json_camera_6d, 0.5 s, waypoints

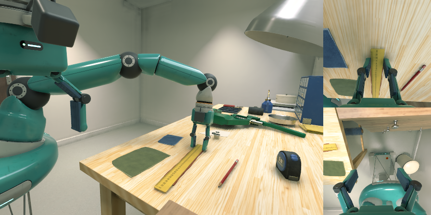R -155 42 197, -3 98 19, -58 14 -80, 96. L 141 141 605, -11 99 6, 84 13 -52, 32. Camera 1068, 3 -98 -19
{"right": {"position": [-0.155, 0.042, 0.197], "rotation": [0.815, 0.133, -0.564, -0.578, 0.138, -0.804], "gripper": 0.096}, "left": {"position": [0.141, 0.141, 0.605], "rotation": [0.524, 0.011, 0.851, 0.844, 0.126, -0.521], "gripper": 0.032}}

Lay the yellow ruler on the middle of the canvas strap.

{"right": {"position": [-0.155, 0.042, 0.197], "rotation": [0.815, 0.133, -0.564, -0.579, 0.138, -0.804], "gripper": 0.096}, "left": {"position": [0.142, 0.141, 0.605], "rotation": [0.524, 0.011, 0.852, 0.844, 0.126, -0.521], "gripper": 0.065}}
